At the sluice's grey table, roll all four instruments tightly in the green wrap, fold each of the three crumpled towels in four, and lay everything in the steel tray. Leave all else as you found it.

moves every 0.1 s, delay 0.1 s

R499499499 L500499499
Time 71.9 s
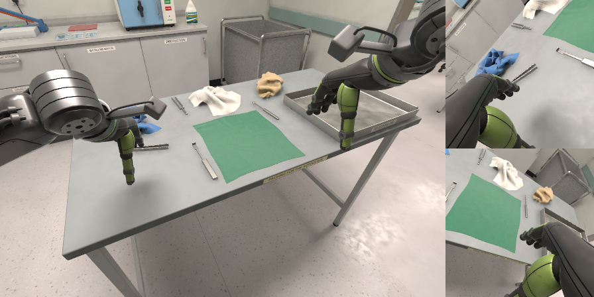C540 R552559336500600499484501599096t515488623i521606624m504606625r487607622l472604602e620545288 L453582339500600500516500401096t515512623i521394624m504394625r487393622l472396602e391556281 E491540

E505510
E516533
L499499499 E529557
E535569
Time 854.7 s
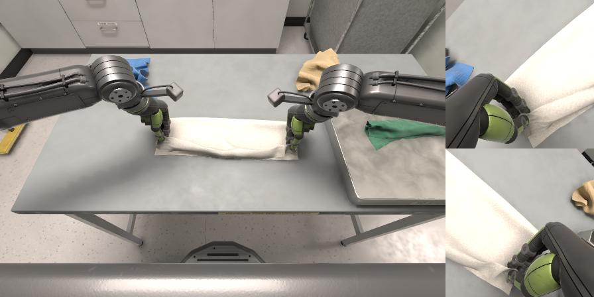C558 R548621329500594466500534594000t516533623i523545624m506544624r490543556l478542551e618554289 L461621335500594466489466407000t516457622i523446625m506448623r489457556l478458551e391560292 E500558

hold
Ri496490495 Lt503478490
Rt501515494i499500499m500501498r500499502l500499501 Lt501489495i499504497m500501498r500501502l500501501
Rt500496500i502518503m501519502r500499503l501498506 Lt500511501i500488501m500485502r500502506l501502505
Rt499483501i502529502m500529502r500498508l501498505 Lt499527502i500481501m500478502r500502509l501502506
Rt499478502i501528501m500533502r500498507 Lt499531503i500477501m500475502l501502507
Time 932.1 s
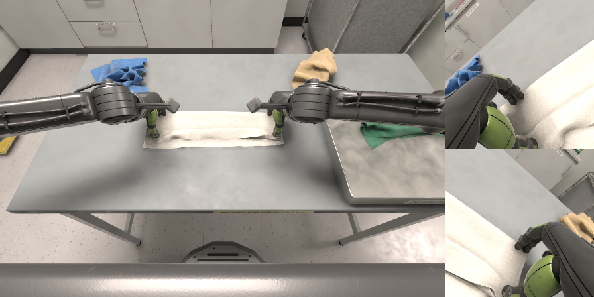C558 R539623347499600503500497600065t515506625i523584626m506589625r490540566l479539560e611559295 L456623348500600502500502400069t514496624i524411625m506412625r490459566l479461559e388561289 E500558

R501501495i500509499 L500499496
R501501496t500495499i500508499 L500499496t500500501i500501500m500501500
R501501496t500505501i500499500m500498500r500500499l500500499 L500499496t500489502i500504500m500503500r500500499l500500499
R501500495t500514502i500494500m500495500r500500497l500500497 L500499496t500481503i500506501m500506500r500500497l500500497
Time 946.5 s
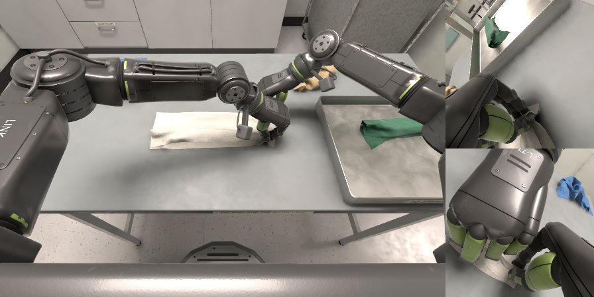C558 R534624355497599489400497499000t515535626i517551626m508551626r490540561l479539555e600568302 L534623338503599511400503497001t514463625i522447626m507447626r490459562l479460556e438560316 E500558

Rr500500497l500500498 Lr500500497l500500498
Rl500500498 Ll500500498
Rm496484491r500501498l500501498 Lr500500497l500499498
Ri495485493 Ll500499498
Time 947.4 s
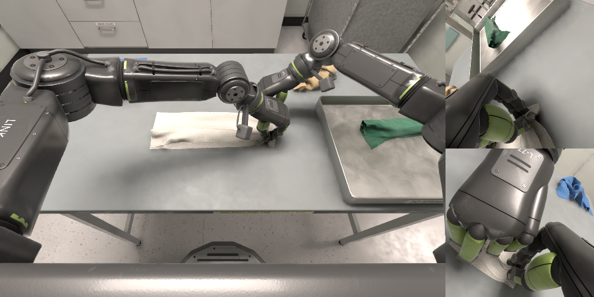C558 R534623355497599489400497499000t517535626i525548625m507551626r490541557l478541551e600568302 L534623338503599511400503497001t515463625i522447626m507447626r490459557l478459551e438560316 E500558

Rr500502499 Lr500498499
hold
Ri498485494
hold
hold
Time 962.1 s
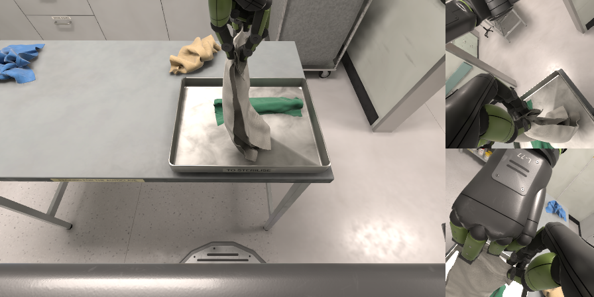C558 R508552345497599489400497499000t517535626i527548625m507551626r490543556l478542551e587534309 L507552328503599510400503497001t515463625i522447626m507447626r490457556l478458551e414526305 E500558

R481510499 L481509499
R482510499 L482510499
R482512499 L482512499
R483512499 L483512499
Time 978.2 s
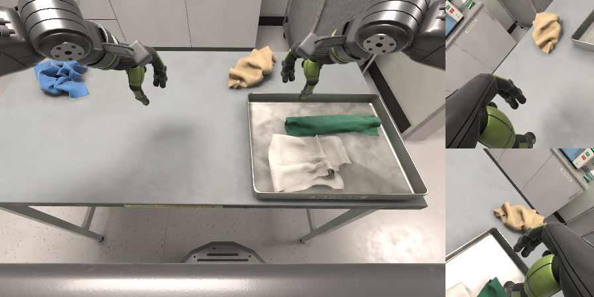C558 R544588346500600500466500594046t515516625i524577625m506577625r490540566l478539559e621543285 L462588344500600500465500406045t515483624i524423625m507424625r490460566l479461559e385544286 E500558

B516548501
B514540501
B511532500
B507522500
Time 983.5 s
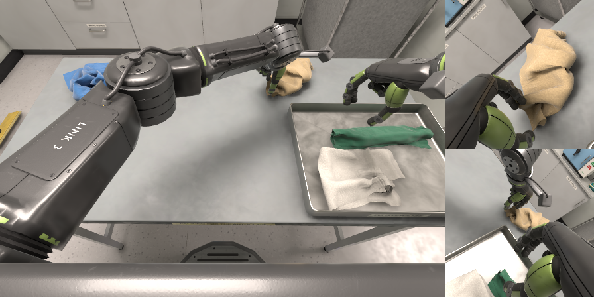C558 R574585326500600501459499591046t515516625i524577625m506577625r490540566l478539559e635548248 L539615381500600502490502401040t515481624i524426625m507425625r490460566l479461559e472558313 E500558

hold
L499500499
L499502499
L499506499
L499509499
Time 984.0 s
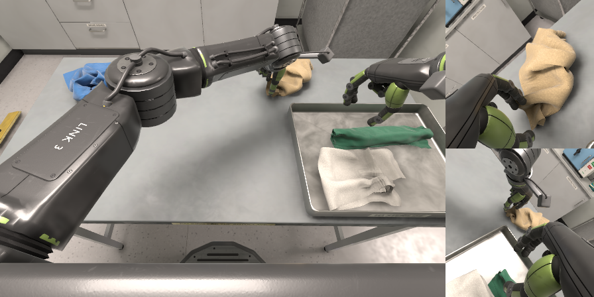C558 R574585326500600500459500591046t515516625i524577625m506577625r490540566l478539559e635548248 L539616381500600503490503401040t515481624i524426625m507425625r490460566l479461559e472559313 E500558

L499509499
L499508499
L499507499
L499505499
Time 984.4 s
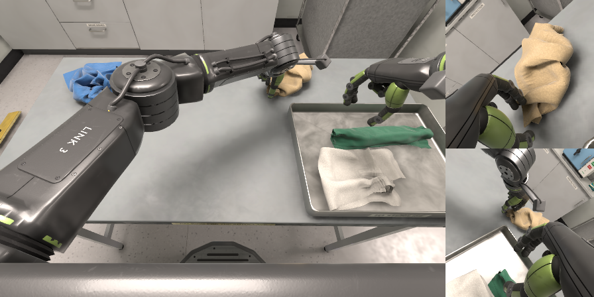C558 R574585326500600500459500591046t515516625i524577625m506577625r490540566l478539559e635548248 L539620381500600503490503401040t515481624i524426625m507425625r490460566l479461559e473561312 E500558

L499503499
hold
L498501499
L498503499
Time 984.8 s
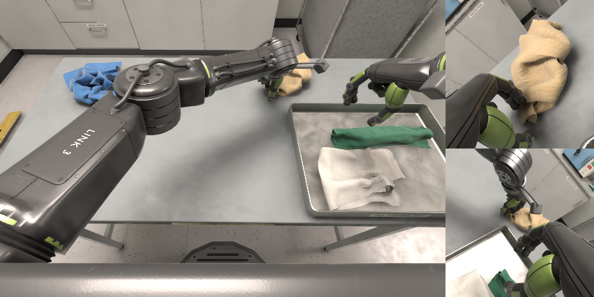C558 R574585326500600500459500591046t515516625i524577625m506577625r490540566l478539559e635548248 L539622381500600503490503401040t515481624i524426625m507425625r490460566l479461559e473563312 E500558

L499503499
L499502498
L499502498i499499500
hold
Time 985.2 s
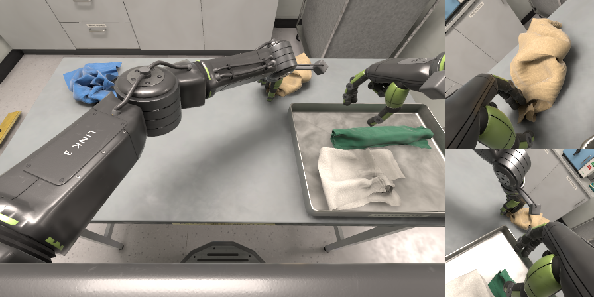C558 R574585326500600500459499591046t515516625i524577625m506577625r490540566l478539559e635548248 L539623381500600503490503401040t515481624i524426625m507425625r490460566l479461559e473563312 E500558

Li499499501
hold
Lt500496501i500504501m500504501
Li501505500m500504500
Lt500496500i501506500m500505500
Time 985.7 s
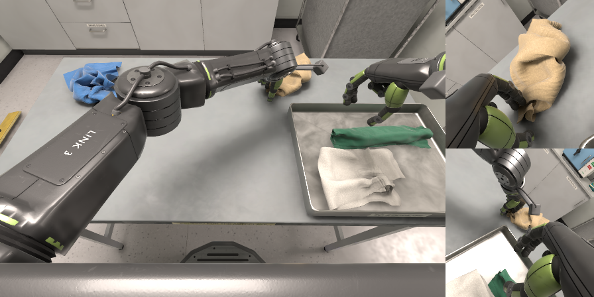C558 R574585326500600500459500591046t515516625i524577625m506577625r490540566l478539559e635548248 L540623381501600503490504401037t515479624i523427626m506427625r490460566l479461559e473563312 E500558

Lt500495500i500507500m500505500
Lt500495500i500506500m500505500
Li499507500m500505500
Lt500495500i500507500m500505500
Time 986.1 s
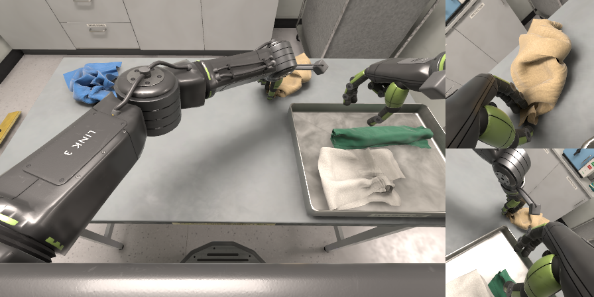C558 R574585326500600500459500591046t515516625i524577625m506577625r490540566l478539559e635548248 L540623381501600504490504401025t515473625i524433626m506433625r490460566l479461559e473563312 E500558

Lt500495500i500507500m500505500
Lt500495500i500507499m500505500
Lt500495500i500508499m500505500
Lt500495500i500507500m500505500
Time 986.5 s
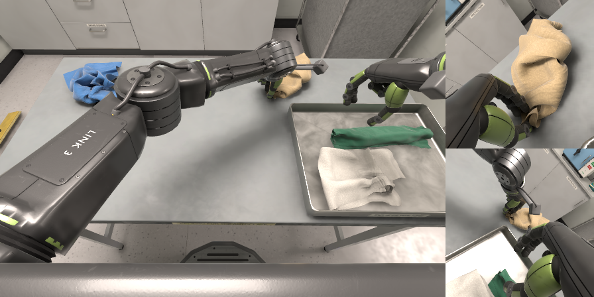C558 R574585326500600500459500591046t515516625i524577625m506577625r490540566l478539559e635548248 L539623381501600504490504401013t515468625i524440626m506439625r490460566l479461559e473563312 E500558

Lt500495500m500505500
Lt500495500i499506500m500505500
Lt500495500i499507499m500505500
Lt500494500i500507499m500505500
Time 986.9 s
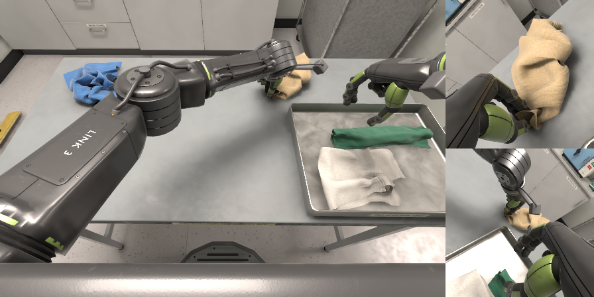C558 R574585326500600500459500591046t515516625i524577625m506577625r490540566l478539559e635548248 L539623381501600503490503401001t515462625i524447626m506446625r490460566l479461559e474563312 E500558

Lt500493500i500504499m500505500
Lt500496499i499502499m500506499
Lt500489496i498506498m499504498
Lt502478491i496512495m499509495r500500498l500500498
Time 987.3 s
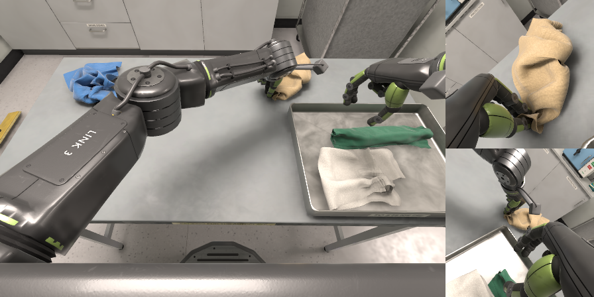C558 R574585326500600500459500591046t515516625i524577625m506577625r490540566l478539559e635548248 L539623381501600503490503401000t515463626i525449626m507449626r490460566l479461559e474563312 E500558

Lt503467486i495515493m498513492r500500497
Lt504465485i494516493m498514492r500500497l501500497
Lr500500497
Lr500500497l501499498
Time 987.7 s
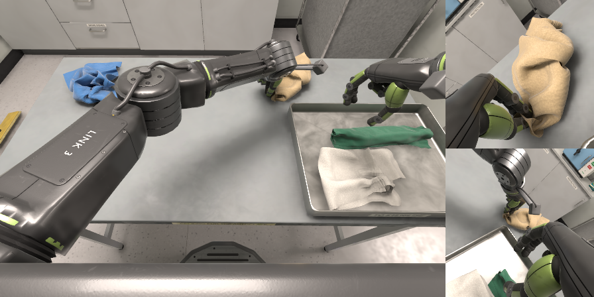C558 R574585326500600500459500591046t515516625i524577625m506577625r490540566l478539559e635548248 L539623381500600503490503401000t514459625i526453625m508450625r490460563l479461557e474563312 E500558

Lt505469485r500500497l500499498
Li493512494r500500497l500500498
Ll500500498
Lr500499497l500499498
Ll500499498
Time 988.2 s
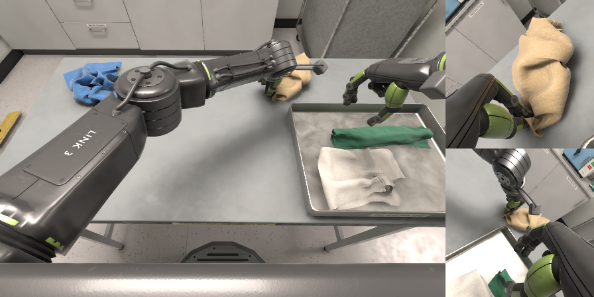C558 R574585326500600500459500591046t515516625i524577625m506577625r490540566l478539559e635548248 L539623381500600503490503401000t514459625i526454624m508450625r490460559l479460553e474563312 E500558

Ll500499498
Lr499499499
hold
Lr500499499
Lr500498499
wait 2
L499497498
L499493498
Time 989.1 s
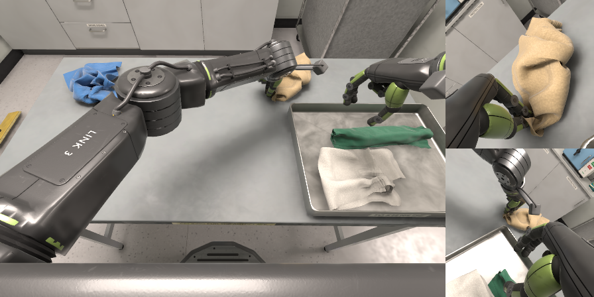C558 R574585326500600500459500591046t515516625i524577625m506577625r490540566l478539559e635548248 L539623381500600503490503401000t514459625i526454624m508450625r490457556l478459551e474563312 E500558

L499490499
L499488499
L499488498
L499488498
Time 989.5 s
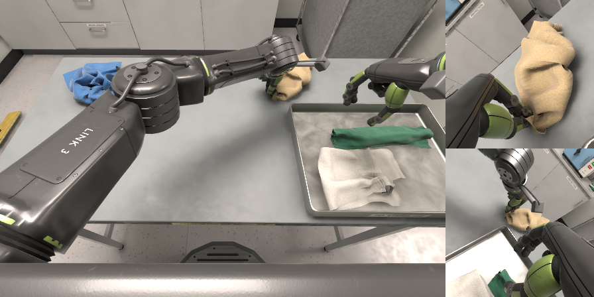C558 R574585326500600500459500591046t515516625i524577625m506577625r490540566l478539559e635548248 L539620381500600503490503401000t514459625i526454624m508450625r490457556l478459551e473562312 E500558

L499489499
L499489499
hold
hold
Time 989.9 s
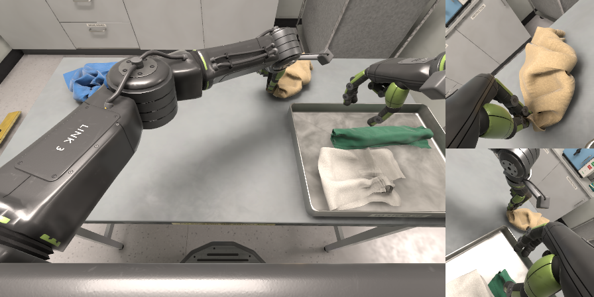C558 R574585326500600500459500591046t515516625i524577625m506577625r490540566l478539559e635548248 L539616381500600503490503401000t514459625i526454624m508450625r490457556l478459551e472560313 E500558

hold
L498496499
R498499499 L496492498
R496499499 L493486498
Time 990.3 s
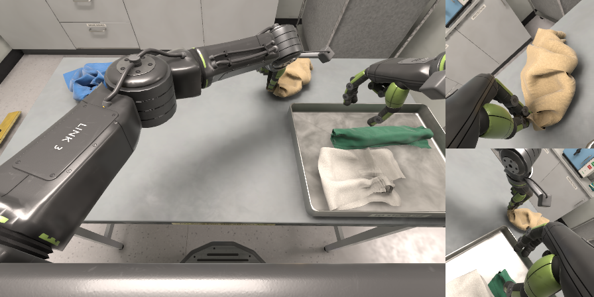C558 R574585326500600500459500591046t515516625i524577625m506577625r490540566l478539559e635548248 L539615381500600503490503401000t514459625i526454624m508450625r490457556l478459551e472559313 E500558

R494499499 L491482498499500500500
R493498499 L490478497
R492498499 L489474496499500500500
R492499499 L488473496
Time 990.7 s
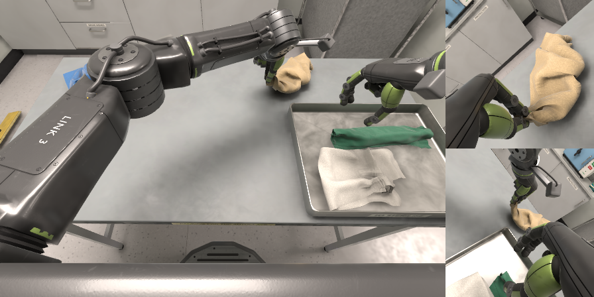C558 R572585326500600500459500591046t515516625i524577625m506577625r490540566l478539559e635547249 L536607380500600502490502401000t514459625i526454624m508450625r490457556l478459551e467556314 E500558

R492499499 L487473497499500500500
R492499499 L487473496
R492499499 L486471495499500501500
R492499499 L485469494
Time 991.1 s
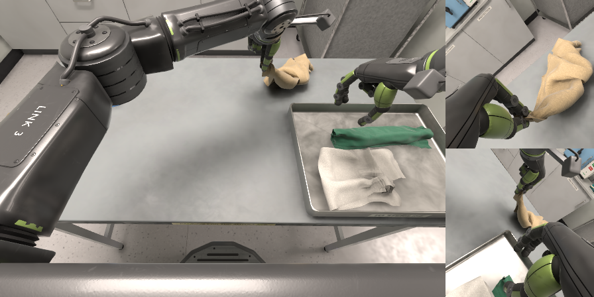C558 R569585326500600500459500591046t515516625i524577625m506577625r490540566l478539559e635547252 L531595378500600501490501401000t514459625i526454624m508450625r490457556l478459551e461550316 E500558

R492499499 L484468492
R492499499 L482467491
R492498499 L480466490
R493498499 L480465490e482481499
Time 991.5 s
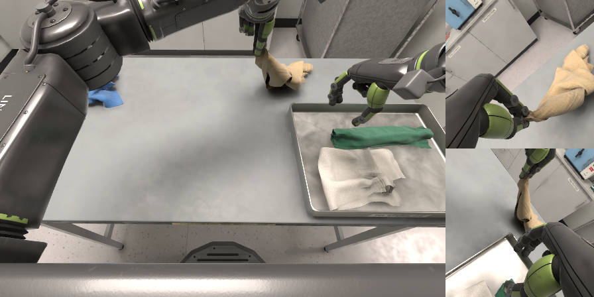C558 R566585326500600500459500591046t515516625i524577625m506577625r490540566l478539559e634547254 L524581375500600501490501400000t514459625i526454624m508450625r490457556l478459551e453544317 E500558

R493499499 L481465490e484481498
R492499499 L481466490e484483497
R492499499 L481466490e485482496
R492499499 L480465490
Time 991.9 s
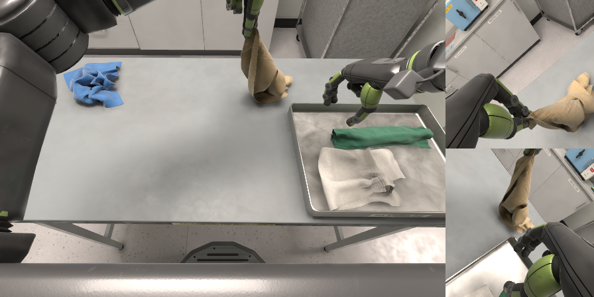C558 R563585326500600500459500591046t515516625i524577625m506577625r490540566l478539559e634546257 L515567371500600501490500400000t514459625i526454624m508450625r490457556l478459551e445536316 E500558

R492499498 L480466490
R492499499 L480466489
R492499499 L480466488500500500500
R492499499 L481466487501500500500
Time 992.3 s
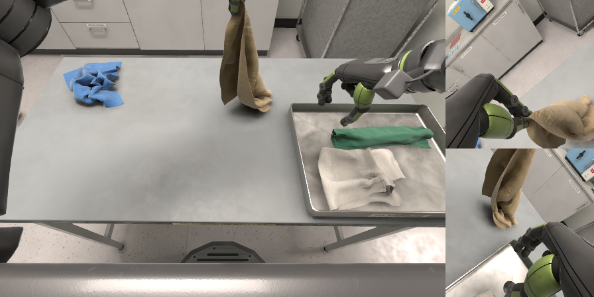C558 R560585326500600501459499591046t515516625i524577625m506577625r490540566l478539559e633546260 L507552367500600500490500400000t514459625i526454624m508450625r490457556l478459551e438529314 E500558

R493498499 L481467485502500500500
R493498499 L480468483503500500500
R492499499 L480468482504500500500
R492499499 L480469482504500500500e484484490
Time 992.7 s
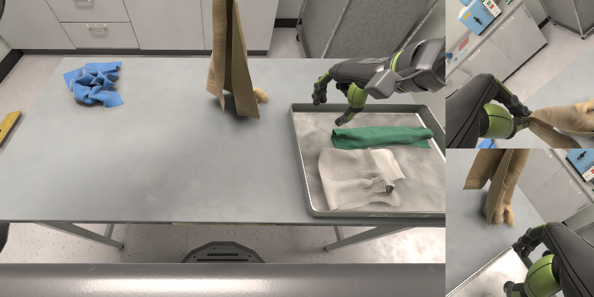C558 R557585326500600501459499591046t515516625i524577625m506577625r490540566l478539559e632546262 L499538361500600504490504401000t514459625i526454624m508450625r490457556l478459551e432523311 E500558

R492499499 L480469482504500500500
R492499499 L480469482504500500500
R492499499 L480469482504500500500
R492499499 L481468482504500500500
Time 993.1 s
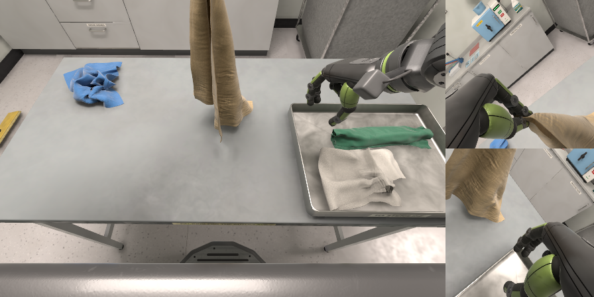C558 R555585326500600501459499591046t515516625i524577625m506577625r490540566l478539559e631545265 L492527355500599510490510401000t514459625i526454624m508450625r490457556l478459551e424517306 E500558

R492499499 L481468481504500500500e487485486
R493499499e497496506 L480469481503500500500e485480481
R493499499 L481470482503500500500e486480481
R493498499 L483473484503500500500e488484483
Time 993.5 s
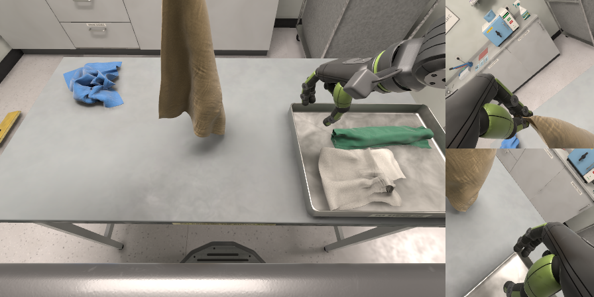C558 R552585326500600501459499591046t515516625i524577625m506577625r490540566l478539559e630544268 L483512346500599516490516402000t514459625i525454624m508450625r490457556l478459551e418510300 E500558

R494499499 L485478487503500500500e489485482
R496499499 L489484491502500500500e492489486
R497498499 L493488493
L497494496501500500500
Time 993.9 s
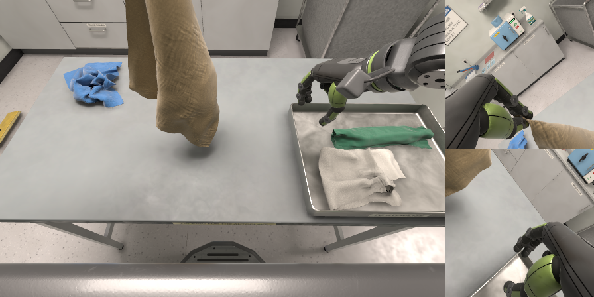C558 R550585326500600501459499591046t515516625i524577625m506577625r490540566l478539559e629544270 L478503342500598520490520403000t514459625i525454624m508450625r490457556l478459551e414503293 E500558

R499499500
hold
hold
hold
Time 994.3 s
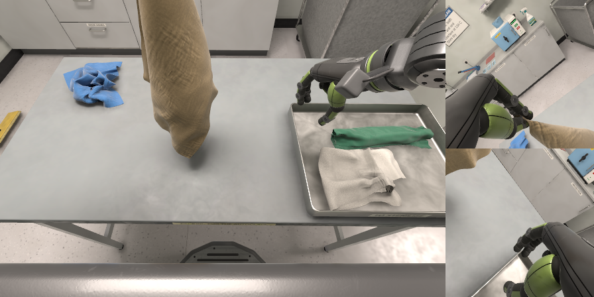C558 R549585326500600501459499591046t515516625i524577625m506577625r490540566l478539559e629544271 L478502342500598521490521403000t514459625i525454624m508450625r490457556l478459551e413503292 E500558

hold
hold
hold
hold
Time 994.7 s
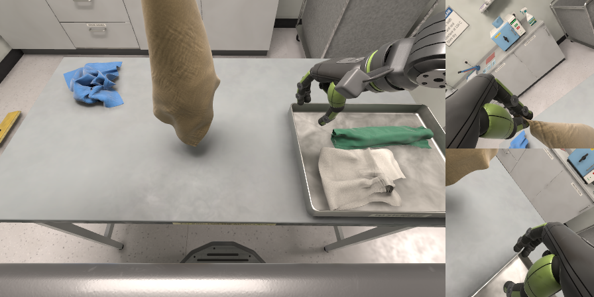C558 R549585326500600501459499591046t515516625i524577625m506577625r490540566l478539559e629544271 L478502342500598521490521403000t514459625i525454624m508450625r490457556l478459551e413503292 E500558

hold
hold
hold
hold
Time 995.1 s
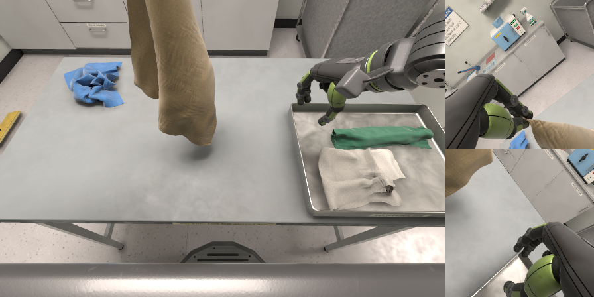C558 R549585326500600501459499591046t515516625i524577625m506577625r490540566l478539559e629544271 L478502342500598521490521403000t514459625i525454624m508450625r490457556l478459551e413503292 E500558

hold
hold
hold
hold
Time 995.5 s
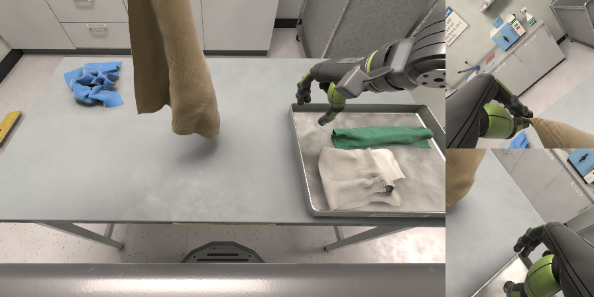C558 R549585326500600501459499591046t515516625i524577625m506577625r490540566l478539559e629544271 L478502342500598521490521403000t514459625i525454624m508450625r490457556l478459551e413503292 E500558

hold
hold
hold
hold
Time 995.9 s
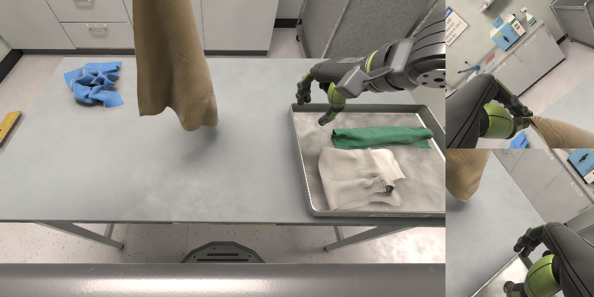C558 R549585326500600501459499591046t515516625i524577625m506577625r490540566l478539559e629544271 L478502342500598521490521403000t514459625i525454624m508450625r490457556l478459551e413503292 E500558

hold
hold
hold
hold
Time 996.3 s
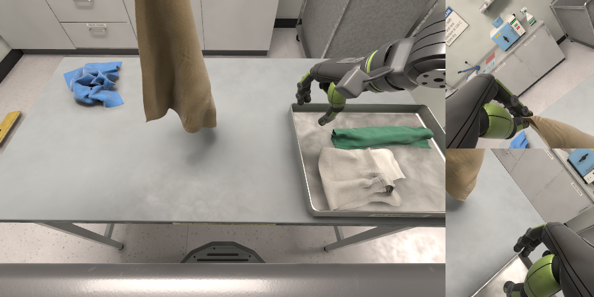C558 R549585326500600501459499591046t515516625i524577625m506577625r490540566l478539559e629544271 L478502342500598521490521403000t514459625i525454624m508450625r490457556l478459551e413503292 E500558

hold
hold
hold
hold
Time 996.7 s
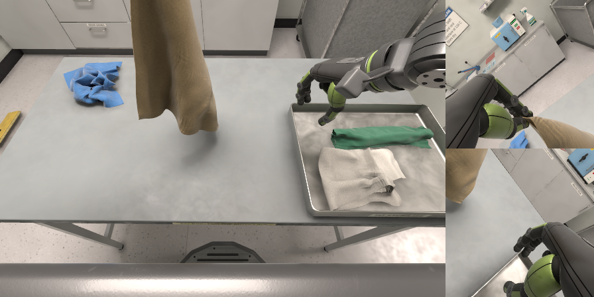C558 R549585326500600501459499591046t515516625i524577625m506577625r490540566l478539559e629544271 L478502342500598521490521403000t514459625i525454624m508450625r490457556l478459551e413503292 E500558

hold
hold
hold
hold
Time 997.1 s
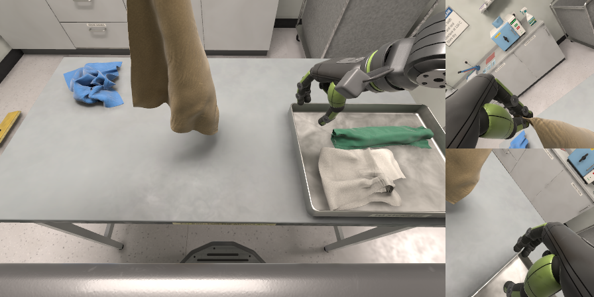C558 R549585326500600501459499591046t515516625i524577625m506577625r490540566l478539559e629544271 L478502342500598521490521403000t514459625i525454624m508450625r490457556l478459551e413503292 E500558

hold
hold
hold
hold
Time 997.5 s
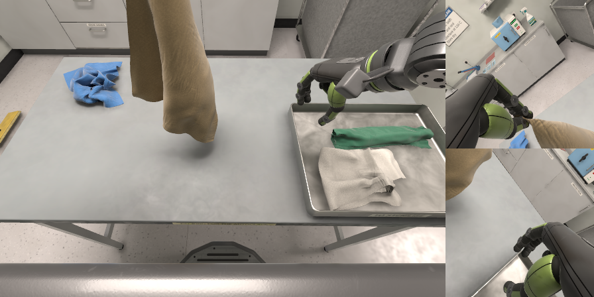C558 R549585326500600501459499591046t515516625i524577625m506577625r490540566l478539559e629544271 L478502342500598521490521403000t514459625i525454624m508450625r490457556l478459551e413503292 E500558

hold
hold
hold
hold
